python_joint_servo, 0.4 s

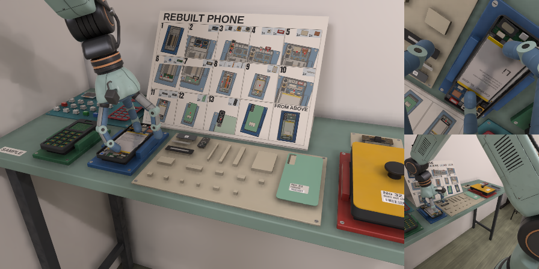R joints -15 24 97 -22 53 -66, 479 64 47, 3 -26 -97, -7 96 -26, 86, tips 0 -55 147, 43 23 147, -43 23 147. Torso joints 211. Camera -39 -345 397, 79 38 -48, 42 -91 -2
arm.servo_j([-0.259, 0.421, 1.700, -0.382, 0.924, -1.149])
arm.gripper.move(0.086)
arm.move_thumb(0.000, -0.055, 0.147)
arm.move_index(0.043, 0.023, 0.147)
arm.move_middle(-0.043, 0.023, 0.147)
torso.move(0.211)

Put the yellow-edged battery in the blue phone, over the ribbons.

arm.gripper.move(0.092)
arm.move_index(0.047, 0.027, 0.147)
arm.move_middle(-0.047, 0.026, 0.147)
